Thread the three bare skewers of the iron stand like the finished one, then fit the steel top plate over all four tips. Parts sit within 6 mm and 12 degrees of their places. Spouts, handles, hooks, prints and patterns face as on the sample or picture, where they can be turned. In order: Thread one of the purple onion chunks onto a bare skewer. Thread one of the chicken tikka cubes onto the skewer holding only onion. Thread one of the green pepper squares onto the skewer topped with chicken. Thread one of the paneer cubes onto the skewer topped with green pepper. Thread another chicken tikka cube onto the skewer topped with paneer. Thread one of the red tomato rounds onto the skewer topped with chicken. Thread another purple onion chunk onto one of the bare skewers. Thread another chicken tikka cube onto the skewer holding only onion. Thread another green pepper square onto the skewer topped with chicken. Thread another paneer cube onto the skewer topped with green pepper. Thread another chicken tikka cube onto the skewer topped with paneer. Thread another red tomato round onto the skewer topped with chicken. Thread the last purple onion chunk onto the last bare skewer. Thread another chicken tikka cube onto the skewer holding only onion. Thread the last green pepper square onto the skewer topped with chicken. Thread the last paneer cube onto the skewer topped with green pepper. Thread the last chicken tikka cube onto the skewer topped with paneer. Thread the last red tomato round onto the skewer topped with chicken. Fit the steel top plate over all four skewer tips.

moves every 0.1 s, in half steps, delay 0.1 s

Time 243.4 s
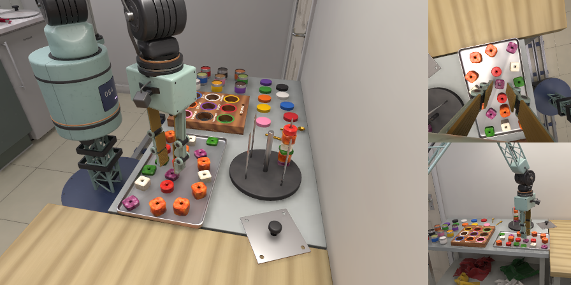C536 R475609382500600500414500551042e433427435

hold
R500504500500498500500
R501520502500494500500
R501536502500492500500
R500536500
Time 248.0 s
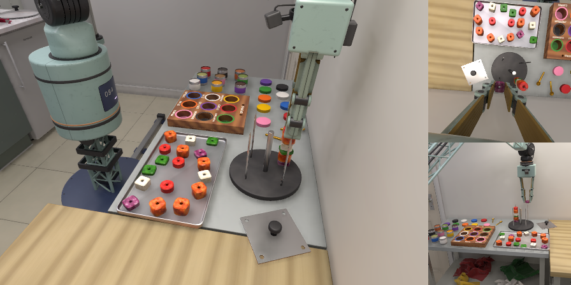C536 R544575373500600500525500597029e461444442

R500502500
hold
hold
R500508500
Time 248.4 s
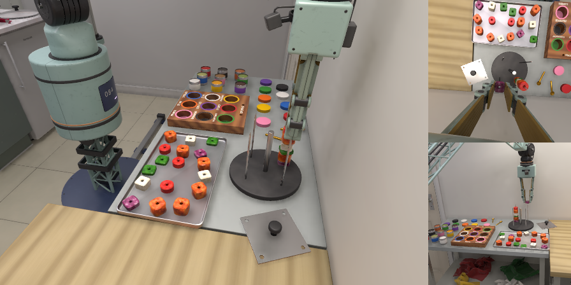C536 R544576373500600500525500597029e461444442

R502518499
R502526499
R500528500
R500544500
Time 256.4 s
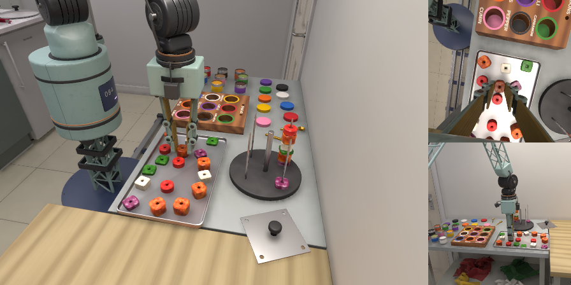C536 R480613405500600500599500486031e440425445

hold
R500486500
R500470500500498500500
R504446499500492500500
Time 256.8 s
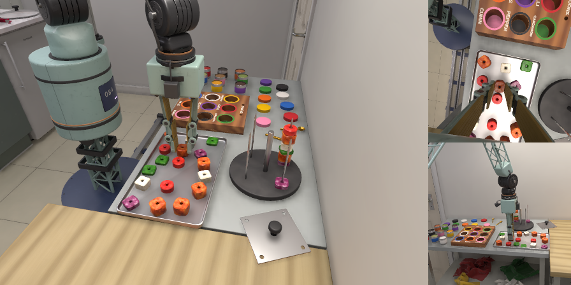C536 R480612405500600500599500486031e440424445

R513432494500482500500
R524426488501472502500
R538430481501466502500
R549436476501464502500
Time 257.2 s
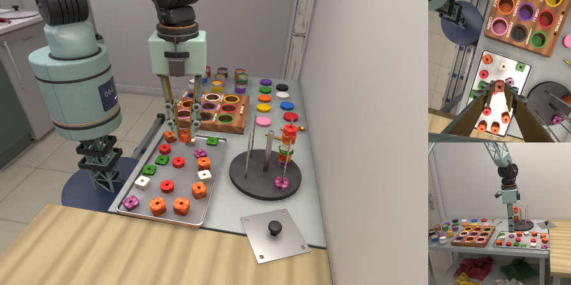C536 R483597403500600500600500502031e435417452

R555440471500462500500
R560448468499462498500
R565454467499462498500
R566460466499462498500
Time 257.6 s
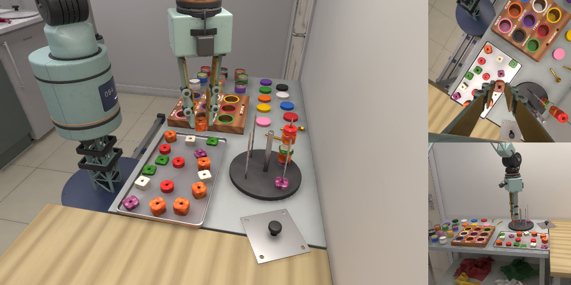C536 R495585397499600500596501530031e435416455

R570462464499460498500
R573466464500460497500
R573470464500462497500
R574474463499462498500
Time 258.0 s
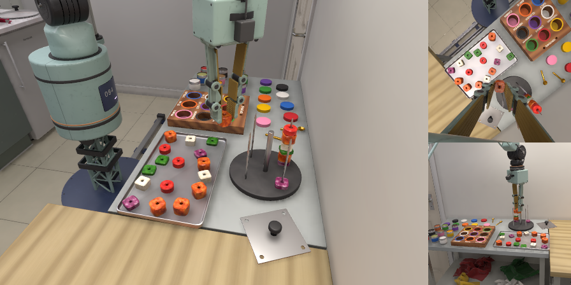C536 R512576389499600501581500559031e442421452

R574478463499462498500
R576484462498462497500
R575488460498462497500
R577492461498462497500
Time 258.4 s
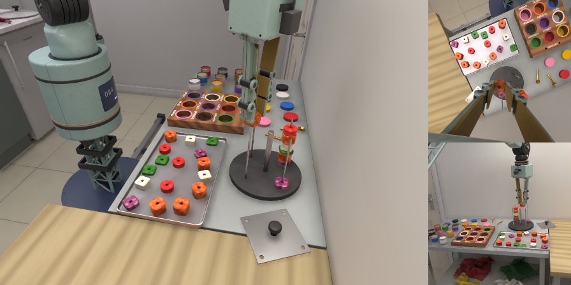C536 R526571382499600501564500577031e448427449

R576498462498462497500
R563504468498462497500
R551506475498464497500
R533508482498470497500
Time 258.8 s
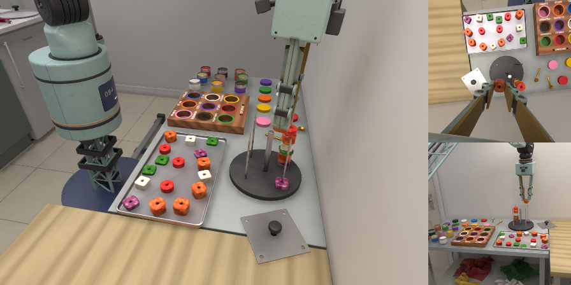C536 R540571375499600501539500592031e457438444

R521510488499478498500
R511508495499486498500
R504506499
hold
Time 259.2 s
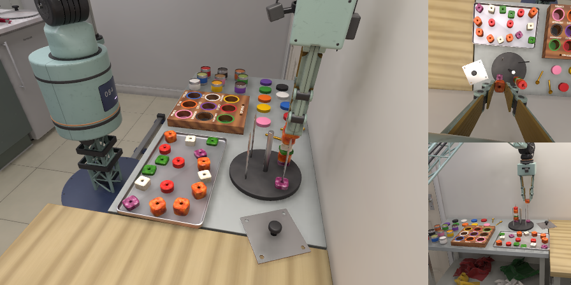C536 R544572373499600500525500597031e461443442

hold
R502510499
R502518499
R502524499
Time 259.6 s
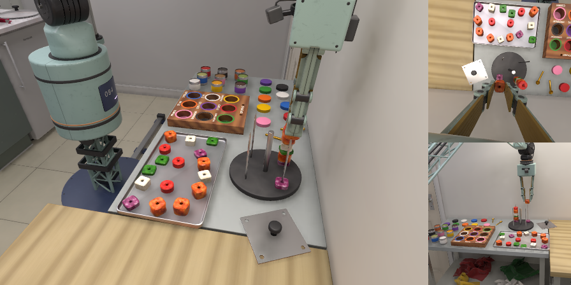C536 R544574372499600500526500597031e461444442

R500524500
R500538500499500498500
R500556500
R500576500
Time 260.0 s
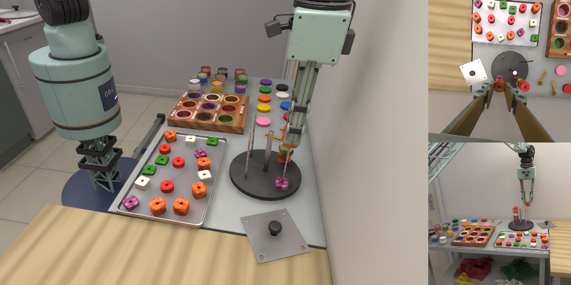C536 R544580372500600500526500597031e462445441

R500586500
R500592500
R500590500
R500578500
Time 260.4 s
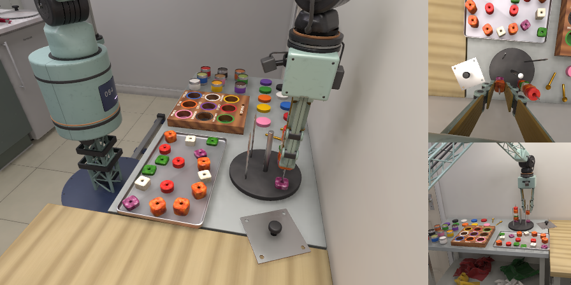C536 R544596372499600500526500597031e466452438

R500562500
R500540500
R500526500
hold
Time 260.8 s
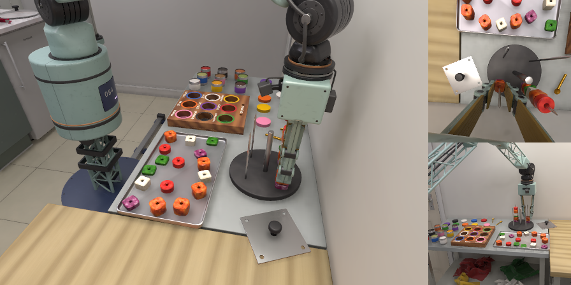C536 R544607372500600500526500597031e469457436

hold
R500508500500500500511
hold
hold
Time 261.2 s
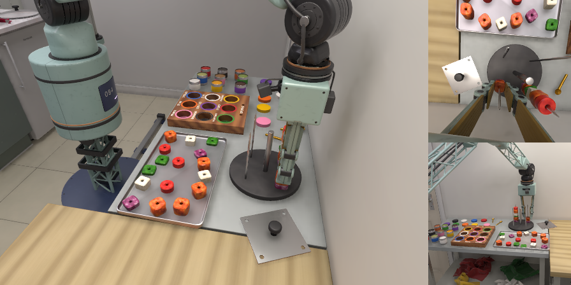C536 R544608372500600500525500597038e469458436

hold
R500494500
R500486500
R500472500
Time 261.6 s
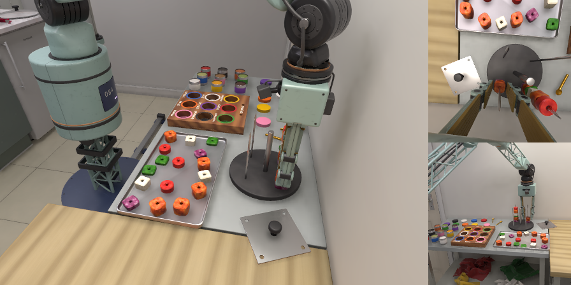C536 R544608372500600500525500597042e469458436

R500450500
R500434500
R500424500
R500422500
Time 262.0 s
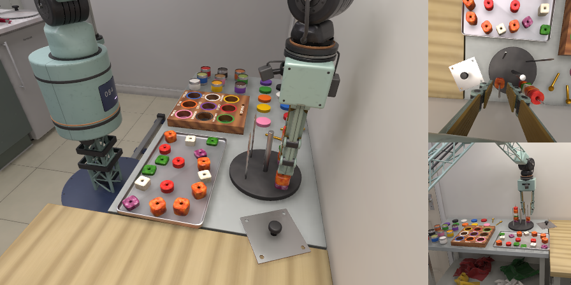C536 R544596373500600499525501597042e466453438

R498432501501502502500
R496442505501508502500
R485452517503520500500
R471458532503530500500
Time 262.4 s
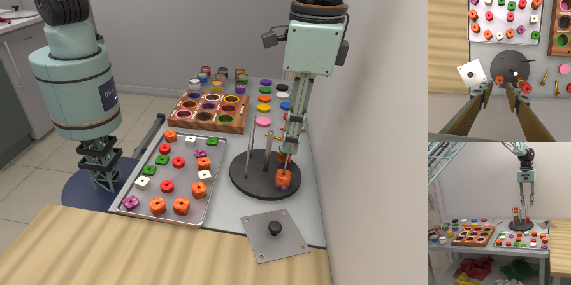C536 R543581374500600500532500595042e461444442

R458464544501536502500
R452472553501538502500
R448480558501538502500
R445488560501538502500
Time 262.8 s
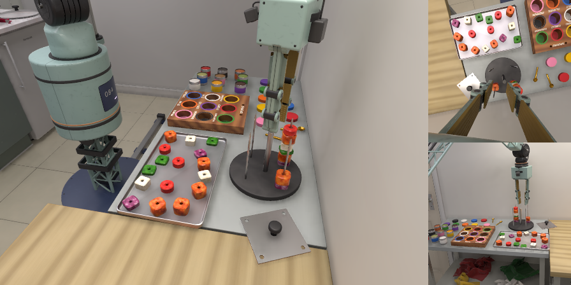C536 R534575383501600499554500584042e455434448

R446498562502536503500
R445504560502536503500
R448514558504538502500
R448522558504538502500
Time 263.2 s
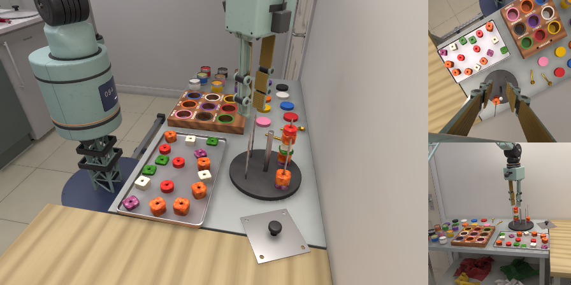C536 R523575396501600499576500566042e448423456

R448530555502536503500
R450534554501536502500
R455542551503536500500
R457550547504538502500
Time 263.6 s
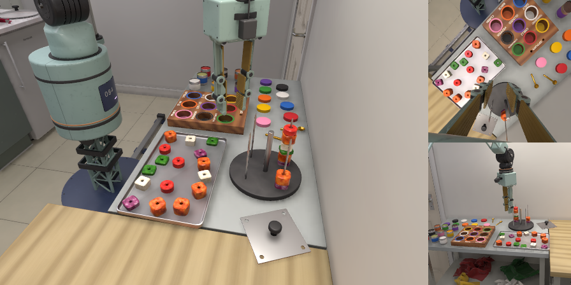C536 R510583409501600499592499539042e443416462

R461556542502538503500
R466560538501536502500
R471566532501536502500
R478568525503536500500
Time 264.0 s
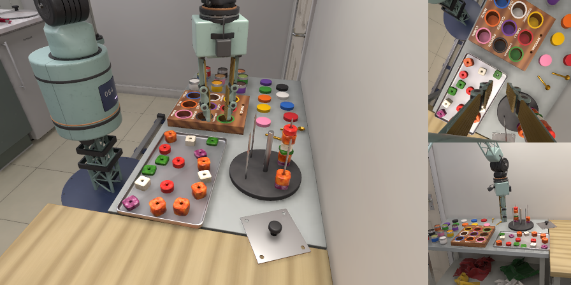C536 R504594417501600499599500515042e444417462

R485558517503536500500
R490544510501536502500
R496530505500530500500
R498522501500522500500
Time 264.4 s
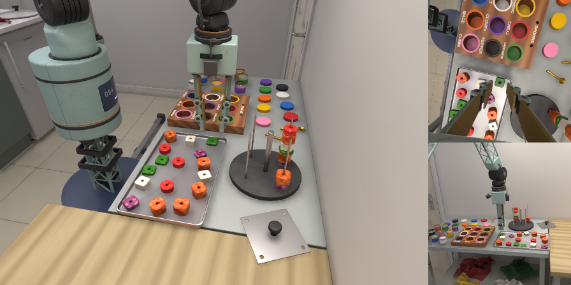C536 R501606420500600500599500488042e449422459

R500510500500512500500
R500506500500506500500
hold
hold
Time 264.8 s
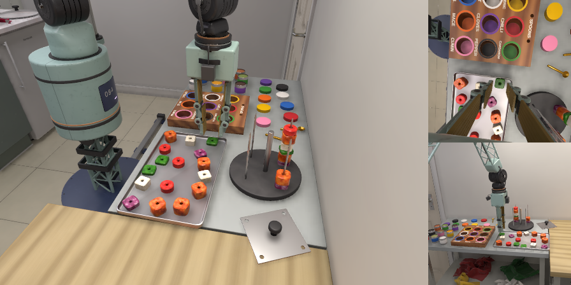C536 R500608420500600500598500479042e450424458

hold
R500512500
R501524502500502500500
R501534502
R500534500
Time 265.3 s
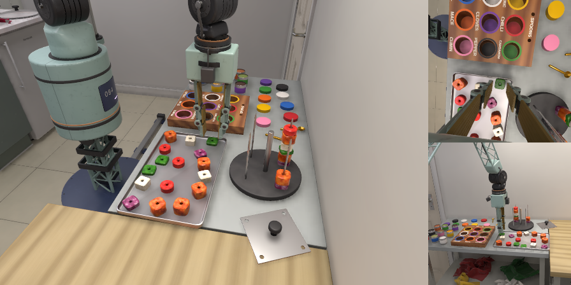C536 R501612420500600500598500478042e453427456

R502526499
R500514500
R500506500
hold
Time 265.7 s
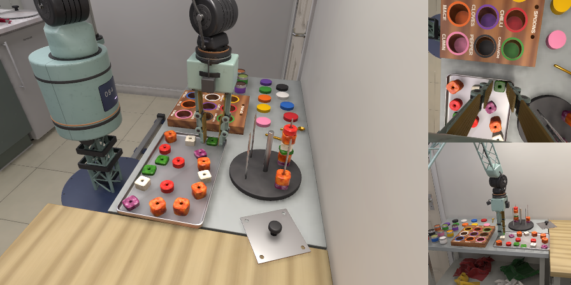C536 R501616420500600500598500478042e455429455

R500502500
R498500501500500500487
hold
hold
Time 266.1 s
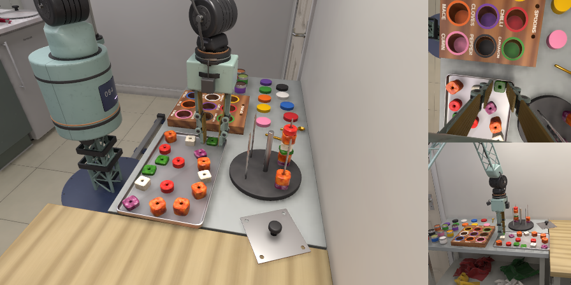C536 R501617420500600500598500478042e455429455

hold
hold
hold
hold
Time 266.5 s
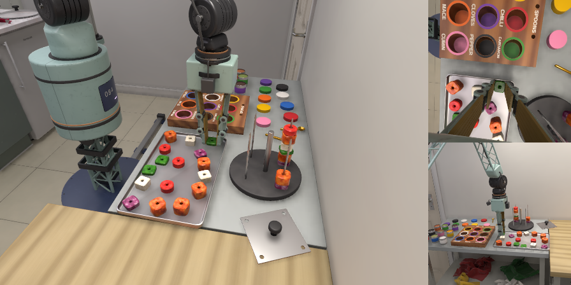C536 R501617420500600500598500478031e455429455

R500500500500500500497
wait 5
R500488500
R502474499
R503456498500492500500
R505444494500482500500
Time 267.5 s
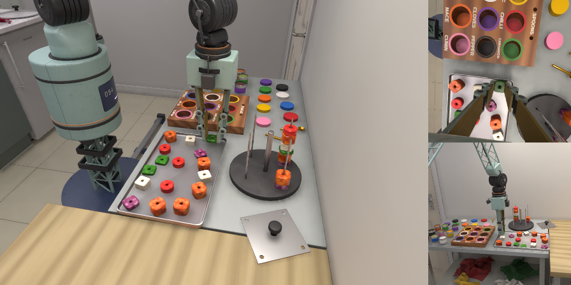C536 R501612420500600500598500480031e452426457

R511434485500474500500
R520432476500468500500
R528434471501464502500
R530436467501462502500
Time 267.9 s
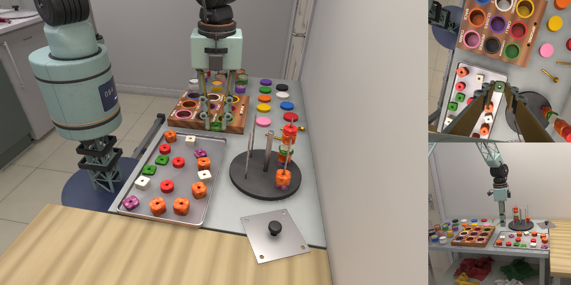C536 R505597416500600500600500503031e446420460

R534440464500462500500
R534442462500464500500
R537446459500464500500
R540450455500464500500
